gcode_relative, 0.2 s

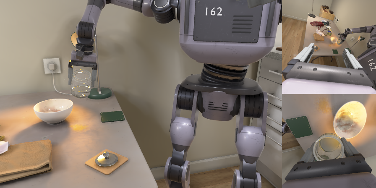R 264 -534 146, 4 -17 -98, 52 -84 17, 79. L 373 44 456, 21 -92 -33, -95 -27 17, 94. Camera 1114 8 441, -89 -30 -34, -32 95 -1

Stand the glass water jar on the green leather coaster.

T1 G91 G1 X-6.4 Y38.2 Z-9.5 A6.6 B-3.8 C1.9 S68.7
